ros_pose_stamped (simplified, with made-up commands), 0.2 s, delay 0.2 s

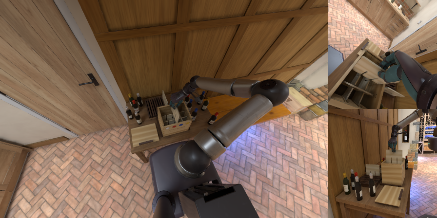R 439 -70 308, 2 3 -100, -2 100 3, 2, tips 15 38 124, 24 55 125, 6 54 125, -10 42 56, -22 42 51. Base. Camera 10 134 992, 53 -14 -84, -26 -97 0
pose: {position: {x: 0.4391, y: -0.0704, z: 0.3083}, orientation: {x: -0.011, y: 1.000, z: 0.014, w: 0.010}}
gripper: {position: 0.0015}
thumb: {thumb_x: 0.0150, thumb_y: 0.0381, thumb_z: 0.1240}
index: {index_x: 0.0237, index_y: 0.0547, index_z: 0.1252}
middle: {middle_x: 0.0056, middle_y: 0.0545, middle_z: 0.1251}
ring: {ring_x: -0.0099, ring_y: 0.0421, ring_z: 0.0561}
little: {little_x: -0.0218, little_y: 0.0420, little_z: 0.0509}
base: {forward: 0.0000, left: 0.0000, turn_left: 0.000}

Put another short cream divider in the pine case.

pose: {position: {x: 0.4398, y: -0.0714, z: 0.2279}, orientation: {x: -0.007, y: 1.000, z: 0.009, w: 0.011}}
gripper: {position: 0.0000}
thumb: {thumb_x: 0.0161, thumb_y: 0.0502, thumb_z: 0.1200}
index: {index_x: 0.0224, index_y: 0.0492, index_z: 0.1230}
middle: {middle_x: 0.0054, middle_y: 0.0487, middle_z: 0.1225}
ring: {ring_x: -0.0100, ring_y: 0.0423, ring_z: 0.0560}
little: {little_x: -0.0213, little_y: 0.0416, little_z: 0.0512}
base: {forward: -0.0002, left: 0.0002, turn_left: 0.000}
